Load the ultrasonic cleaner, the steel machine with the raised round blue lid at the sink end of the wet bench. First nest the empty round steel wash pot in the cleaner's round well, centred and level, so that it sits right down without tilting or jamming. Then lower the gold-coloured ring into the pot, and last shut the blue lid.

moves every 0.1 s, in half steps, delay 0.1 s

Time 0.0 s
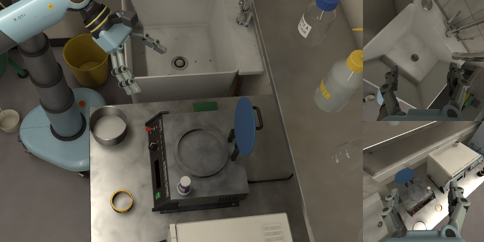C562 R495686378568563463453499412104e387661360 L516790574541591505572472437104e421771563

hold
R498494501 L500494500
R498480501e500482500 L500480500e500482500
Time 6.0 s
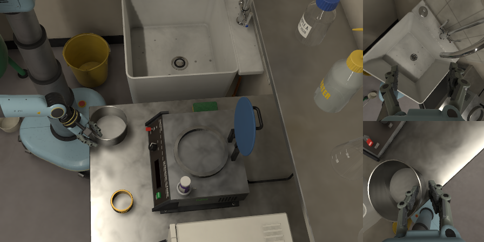C562 R441832401546589491442521421014e349742390 L516771575541591505572472437104e421752563

hold
hold
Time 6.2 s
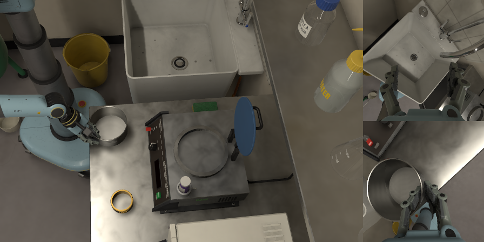C562 R441832401545589490442521421004e349742390 L516771575541591505572472437104e421752563

hold
hold
R500476500
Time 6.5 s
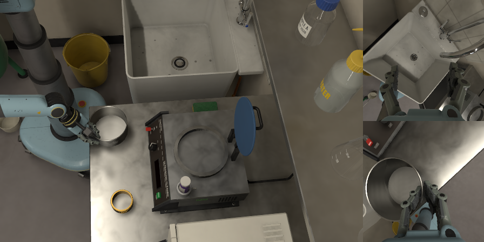C562 R441832401545589490442521421004e349742390 L516771575541591505572472437104e421752563

R502452499502498499500
R512430496
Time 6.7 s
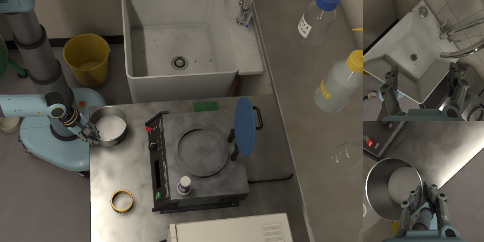C562 R441829401545589490442521421003e349739385 L516771575541591505572472437104e421752563

R525420490
R546420484500500500500
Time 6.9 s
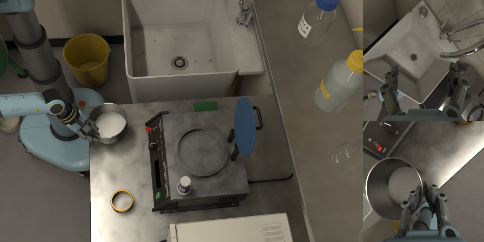C562 R443821400546589491443522421003e353733377 L516771575541591505572472437104e421752563

R562426479
R574432475500502500500
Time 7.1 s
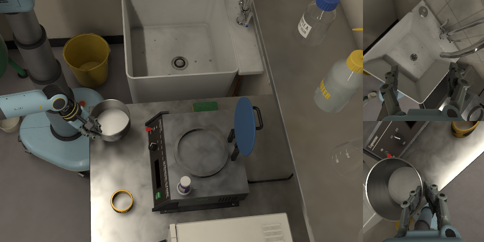C562 R449812398545589491442521421003e361726368 L516771575541591505572472437104e421752563

R580440473500504500500
R588452472499504498500
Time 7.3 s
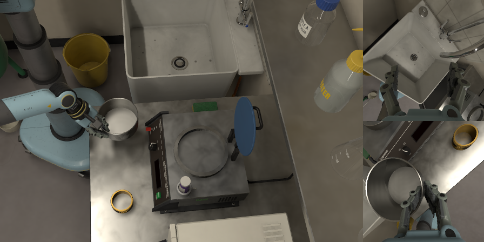C562 R457805395545589490442521422003e371722363 L516771575541591505572472437104e421752563

R592462472499504498500
R595470469500506497500
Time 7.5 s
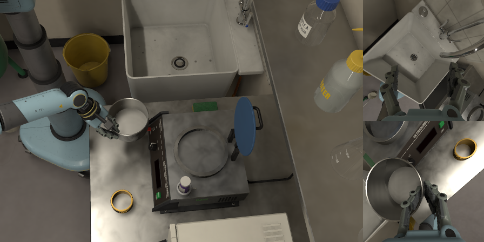C562 R467801392544589489440520423003e377724363 L516771574541591505572472437104e421752563

R597476468500506497500
R597482468499504496500
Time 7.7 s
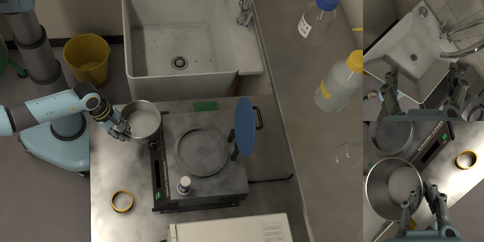C562 R478798388544589489438521424003e383730366 L516771575541591505572472437104e421752563

R597486468499504496500
R598492467499506496500
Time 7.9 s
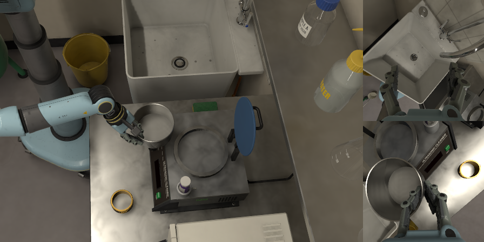C562 R488797384544589488437521425003e389736371 L516771574541591505572472437104e421752563

R598494467499506496500
R595496469499506498500
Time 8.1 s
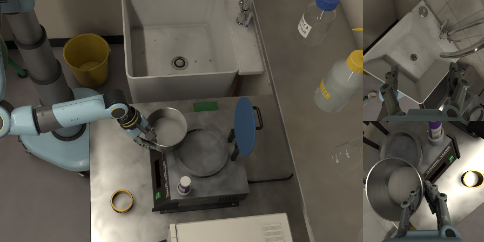C562 R499796381544589487436521426003e398742377 L516771574541591505572472437104e421752563

R588498472499506498500
R574500475
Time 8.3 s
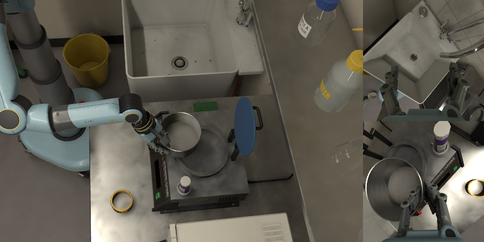C562 R510796377543589486434521428003e408744383 L516771575541591505572472437104e421752563

R560502479499504496500
R545502483 L497498500
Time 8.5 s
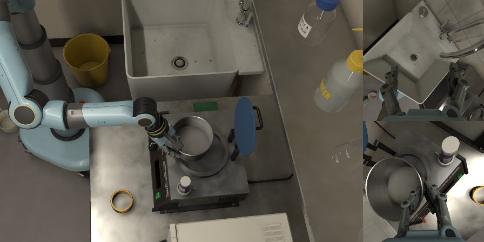C562 R517797375543589486434521428003e415745387 L516771575541591505572472437104e421752563

R531502488
R515500496
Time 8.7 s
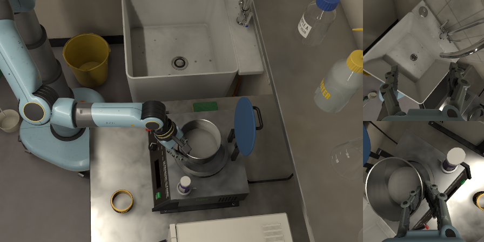C562 R522797373543589485433521429003e419744389 L516771574541591505572472437104e421752563

R502500499
hold
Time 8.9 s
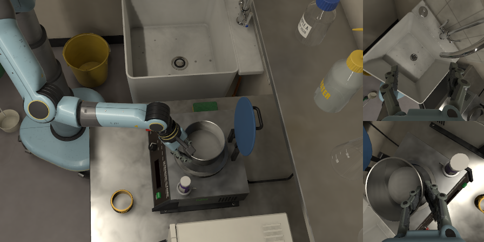C562 R523797373544589485433521429003e419745390 L516771574541591505572472437104e421752563

R497498500
hold
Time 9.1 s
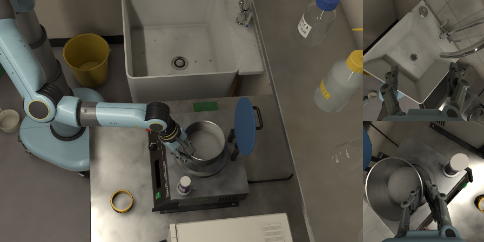C562 R523797373544589485433521429003e419745390 L516771574541591505572472437104e421752563

R500498500502500499500
R500506503
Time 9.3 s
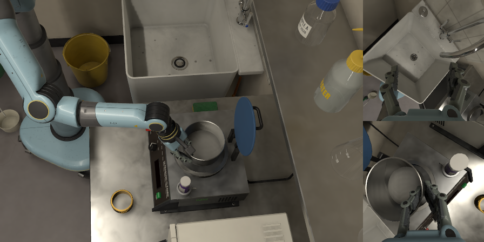C562 R523798373544589485433521429003e419745390 L516771574541591505572472437104e421752563

R498520507
R498528507
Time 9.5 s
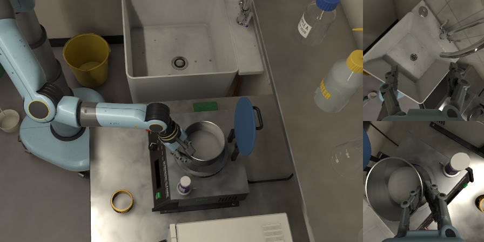C562 R523800373544589485433521429003e419745391 L516771574541591505572472437104e421752563

R496526505
R500520503
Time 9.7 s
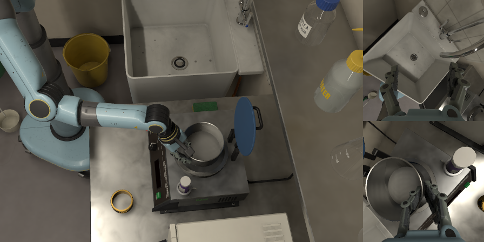C562 R523803374544589485433521429003e419746392 L516771574541591505572472437104e421752563

R498518501
R500516500
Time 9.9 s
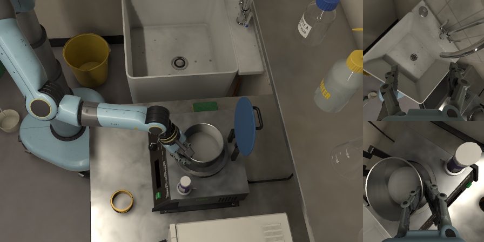C562 R523805374544589485433521429003e420747393 L516771574541591505572472437104e421752563

R498514501
R498510501
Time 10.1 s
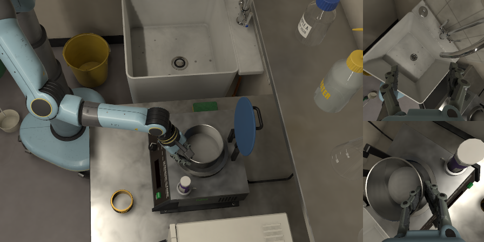C562 R523807374544589485433521429003e420747393 L516771574541591505572472437104e421752563

hold
hold
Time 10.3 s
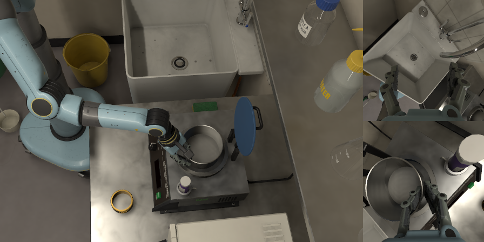C562 R523808374544589485433521429003e420747394 L516771574541591505572472437104e421752563

hold
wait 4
R497498500500502500516
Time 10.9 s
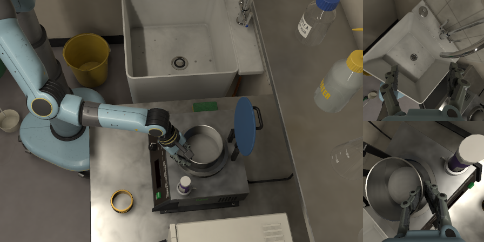C562 R523808374544589485433521429003e420747394 L516771574541591505572472437104e421752563

hold
hold
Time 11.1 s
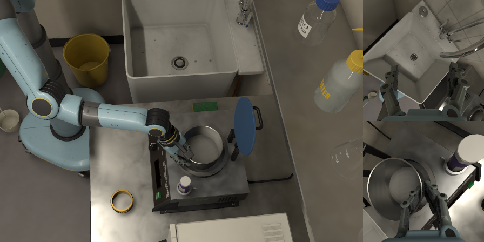C562 R523808374544589485433521429015e420747394 L516771575541591505572472437104e421752563

hold
R500500500
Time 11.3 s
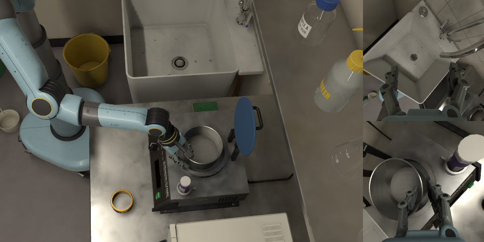C562 R523808374544589485433521429022e420747394 L516771575541591505572472437104e421752563

hold
R500488500
R500466500500500497500
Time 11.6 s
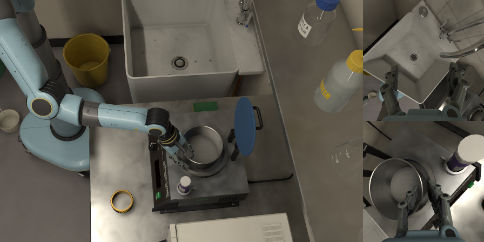C562 R523807374544589485432521429022e420747393 L516771575541591505572472437104e421752563

R489446496499500498500
R472436486498502501500
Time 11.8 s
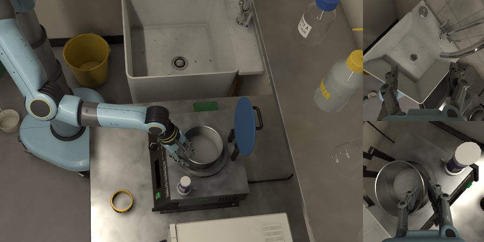C562 R522801373545588484433522429022e418746391 L516771574541591505572472437104e421752563

R448456475498504504500
R425496462496504505500
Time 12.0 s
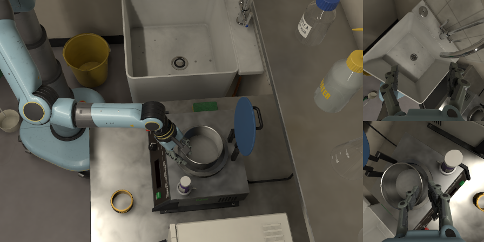C562 R517795371543588483431520430022e413744385 L516771575541591505572472437104e421752563

R412528455495506506505
R408540453495508506500
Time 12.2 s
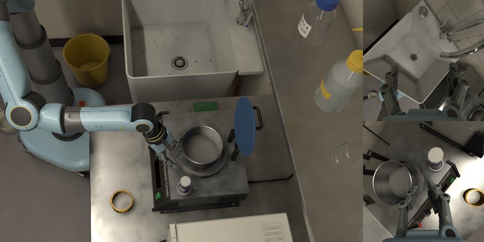C562 R508798366541589480429517432022e405741379 L516771574541591505572472437104e421752563

R409544454496508505510
R410546453496506505500
